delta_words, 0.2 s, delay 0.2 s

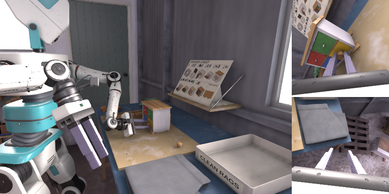R -130 265 413, 44 88 -16, -5 -15 -99, 55. L 3 396 973, 73 26 63, 22 77 -59, 25. Base. Camera 448, 0 22 98, 100 0 0

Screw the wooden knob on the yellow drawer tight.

R away 1 L right 1 away 1 tipnear 2 open 15 B500500500
